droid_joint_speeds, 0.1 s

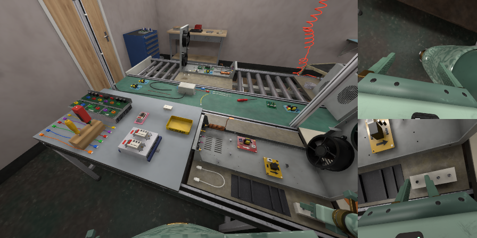R joints 34 98 -105 109 -18 -24 -43, 189 -554 856, 40 -14 -90, -34 -94 -1, 37. L joints -16 55 -63 92 -28 -33 -80, 111 325 674, 37 -11 -92, -26 -97 1, 110. Torso joints 431. Base. Head -2 45. Camera 118 -3 1471, 71 -2 -71, -3 -100 0

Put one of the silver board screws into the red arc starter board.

[0.02, -0.02, -0.04, -0.05, -0.10, 0.02, 0.09, 0.66, 0.00, 0.00, 0.00, 0.00, 0.00, 0.00, 0.00, 0.00, 0.000, 0.000, 0.000, 0.00, 0.00, 0.00]
